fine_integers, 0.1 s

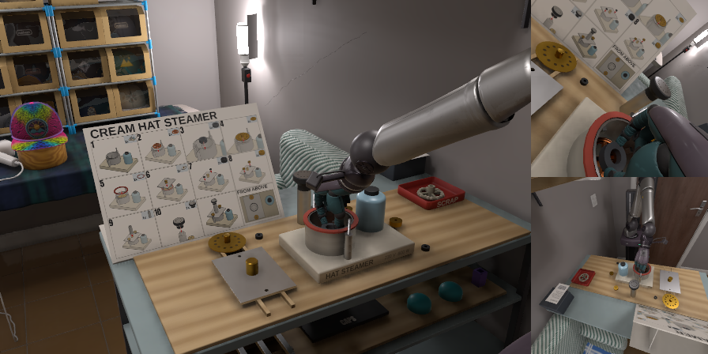R 540 120 82, 3 -8 -100, 100 -9 4, 18, tips 15 25 124, 15 71 125, 6 45 62, -11 42 56, -22 42 51. Base. Camera -161 690 586, 79 -47 -40, -52 -85 -2
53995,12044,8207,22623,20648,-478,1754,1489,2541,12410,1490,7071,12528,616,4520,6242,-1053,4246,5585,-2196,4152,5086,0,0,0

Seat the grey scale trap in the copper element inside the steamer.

54020,12106,7616,22623,20648,-470,227,1608,3590,12228,1675,6008,12335,618,4482,6263,-1076,4272,5554,-2152,4149,5081,-14,0,0
